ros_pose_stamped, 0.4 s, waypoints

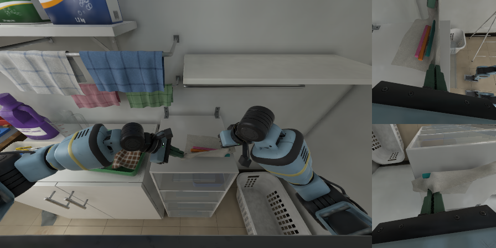R 466 -167 986, 37 6 -93, -16 99 0, 3. L 445 24 954, 15 -70 -70, -96 7 -28, 2. Base. Head 0 43. Camera 152 0 1397, 73 0 -68, 0 -100 0
right_pose: {position: {x: 0.4656, y: -0.1671, z: 0.9860}, orientation: {x: -0.078, y: 0.978, z: 0.015, w: 0.191}}
right_gripper: {position: 0.0033}
left_pose: {position: {x: 0.4448, y: 0.0236, z: 0.9540}, orientation: {x: 0.587, y: -0.711, z: 0.344, w: 0.177}}
left_gripper: {position: 0.0020}
base: {forward: 0.0000, left: 0.0000, turn_left: 0.000}
head: {pan: 0.001, tilt: 0.749}

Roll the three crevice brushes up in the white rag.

right_pose: {position: {x: 0.4430, y: -0.1738, z: 0.9743}, orientation: {x: -0.081, y: 0.978, z: 0.014, w: 0.190}}
right_gripper: {position: 0.0047}
left_pose: {position: {x: 0.4387, y: 0.0245, z: 0.9428}, orientation: {x: 0.567, y: -0.731, z: 0.344, w: 0.162}}
left_gripper: {position: 0.0030}
base: {forward: -0.0003, left: 0.0004, turn_left: 0.000}
head: {pan: -0.002, tilt: 0.748}
